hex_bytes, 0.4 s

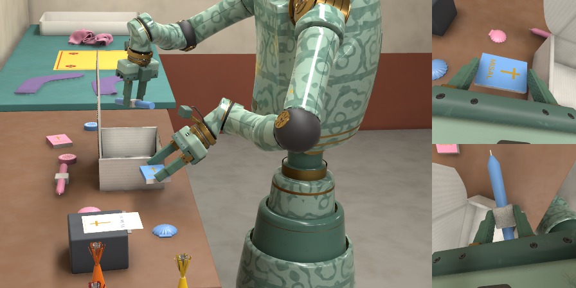R -220 509 1819, -16 98 12, 75 4 66, 33. L -125 578 1474, -79 56 -24, -28 1 96, 84. Base. Camera 667, 1 33 94, 100 -3 0

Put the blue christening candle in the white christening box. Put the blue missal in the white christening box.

50A63D77C746766B96CA68087FF801800800800541800800800
